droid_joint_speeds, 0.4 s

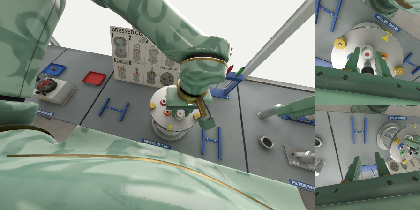R joints 140 77 -109 138 154 -105 80, 294 -254 1163, 1 24 -97, -25 94 23, 34. L joints 119 5 -107 120 -98 78 -78, 285 -23 1045, -1 0 -100, -27 96 0, 36. Torso joints 366. Base. Head 15 62. Camera 119 16 1384, 46 12 -88, 25 -97 0

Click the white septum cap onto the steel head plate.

[0.00, 0.00, 0.00, 0.00, 0.00, 0.00, 0.00, 0.69, -0.02, -0.01, -0.02, 0.00, -0.02, -0.02, 0.02, 0.67, 0.000, 0.000, 0.000, 0.000, 0.00, 0.00]
